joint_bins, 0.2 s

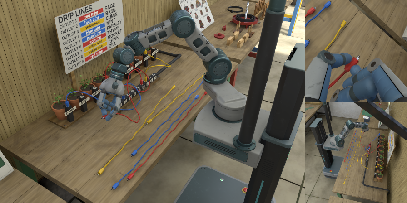R joints 40 -79 33 88 -32 29 70, 489 357 161, -1 60 -80, 99 -9 -8, 4, tips 0 -25 160, -17 0 123, 0 -2 147, 23 0 94. Torso joints 551. Base. Camera -217 1057 916, 45 -68 -58, -84 -54 -1

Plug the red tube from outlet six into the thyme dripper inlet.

133 114 110 133 153 136 90 0 128 128 128 128 128 128 128 128 128 128 128 128 128 128 128 128
